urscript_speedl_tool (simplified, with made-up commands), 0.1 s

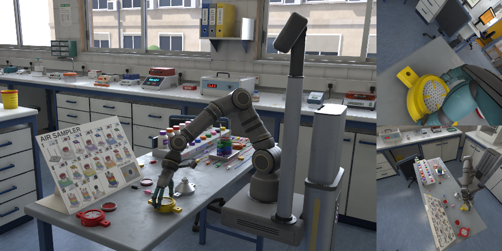R -77 577 1196, 0 100 0, -51 0 -86, 73, tips 13 -2 105, 18 85 105, 3 84 105. Base. Camera 606, 0 24 97, 100 -1 0

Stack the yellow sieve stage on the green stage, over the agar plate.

speedl(in_tool([0.002, 0.008, -0.014, 0.00, 0.00, 0.00]), a=5)
rq_move(70)
set_thumb([0.000, 0.000, 0.000])
set_index([0.000, 0.000, 0.000])
set_middle([0.000, 0.000, 0.000])
set_base([0.000, 0.000, 0.00])
